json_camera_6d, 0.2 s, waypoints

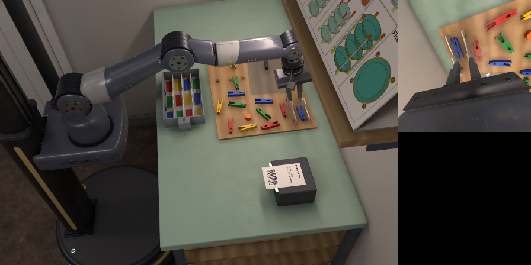R 324 -126 1352, 22 60 77, -97 22 11, 22. Base. Camera 1922, -8 -63 -77
{"arm": {"position": [0.324, -0.126, 1.352], "rotation": [0.100, 0.772, -0.628, -0.969, 0.217, 0.113], "gripper": 0.022}, "base": [0.000, 0.000, 0.000]}

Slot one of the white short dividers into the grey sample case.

{"arm": {"position": [0.322, -0.129, 1.352], "rotation": [0.100, 0.771, -0.629, -0.969, 0.219, 0.115], "gripper": 0.022}, "base": [0.000, -0.001, 0.002]}
